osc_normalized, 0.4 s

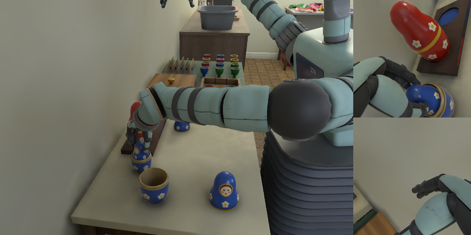R 534 -224 404, 0 0 -100, 100 0 0, 81, tips 13 -10 103, 18 89 104, 3 90 105. L 642 159 80, 2 0 -100, -71 71 -1, 26, tips 13 -19 104, 20 -58 105, 5 -58 105. Base. Camera 531 755 508, 1 -87 -49, -100 -1 -1

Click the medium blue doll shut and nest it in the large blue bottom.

[-0.002, 0.000, 0.001, 0.000, 0.000, 0.000, -1.00, 0.000, 0.000, 0.000, 0.000, 0.000, 0.000, 0.000, 0.000, 0.000, 0.006, 0.000, -0.025, 0.000, 0.000, 0.000, 0.73, -0.003, 0.012, 0.005, 0.003, -0.007, 0.002, 0.000, -0.003, 0.006, 0.000, 0.000, 0.000]
